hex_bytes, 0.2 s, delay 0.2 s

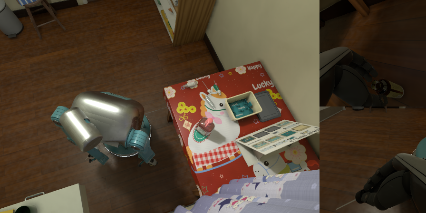R -544 1787 274, -60 77 -21, -18 13 98, 4, tips 15 35 124, 22 54 126, 4 55 125. L -27 1931 222, -15 99 5, -94 -16 29, 40, tips 15 -19 124, 21 -74 126, 4 -74 125. Base. Camera 2061, 3 93 38, 100 -3 0

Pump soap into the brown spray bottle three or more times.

800800800800800800FFF80080080080080080080080080080180480B800800800966800800800800800800800800800800800800
